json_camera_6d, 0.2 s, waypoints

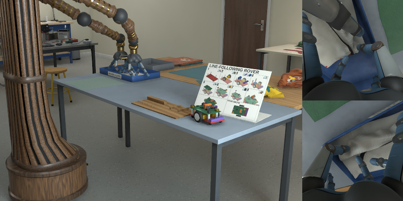R -139 -210 3155, 1 96 27, 54 -23 81, 34, tips 0 -27 179, 143 0 160, 0 27 179, -137 0 165. L -255 -250 3301, 1 96 27, -59 22 -78, 42, tips 0 31 179, 143 0 160, 0 -31 179, -143 0 160. Base. Camera 1467, -1 -96 -27
{"right": {"position": [-0.139, -0.210, 3.155], "rotation": [-0.841, -0.136, 0.524, 0.541, -0.232, 0.808], "gripper": 0.034, "thumb": [0.000, -0.027, 0.179], "index": [0.143, 0.000, 0.160], "middle": [0.000, 0.027, 0.179], "ring": [-0.137, 0.000, 0.165]}, "left": {"position": [-0.255, -0.250, 3.301], "rotation": [0.806, 0.151, -0.572, -0.591, 0.221, -0.776], "gripper": 0.042, "thumb": [0.000, 0.031, 0.179], "index": [0.143, 0.000, 0.160], "middle": [0.000, -0.031, 0.179], "ring": [-0.143, 0.000, 0.160]}, "base": [0.000, 0.000, 0.000]}

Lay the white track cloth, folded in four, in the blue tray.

{"right": {"position": [-0.139, -0.231, 3.149], "rotation": [-0.841, -0.137, 0.523, 0.541, -0.228, 0.809], "gripper": 0.036, "thumb": [0.000, -0.028, 0.179], "index": [0.146, 0.000, 0.157], "middle": [0.000, 0.027, 0.179], "ring": [-0.143, 0.000, 0.160]}, "left": {"position": [-0.256, -0.272, 3.296], "rotation": [0.807, 0.153, -0.571, -0.591, 0.220, -0.776], "gripper": 0.042, "thumb": [0.000, 0.031, 0.179], "index": [0.146, 0.000, 0.157], "middle": [0.000, -0.031, 0.179], "ring": [-0.146, 0.000, 0.157]}, "base": [0.000, 0.000, 0.000]}
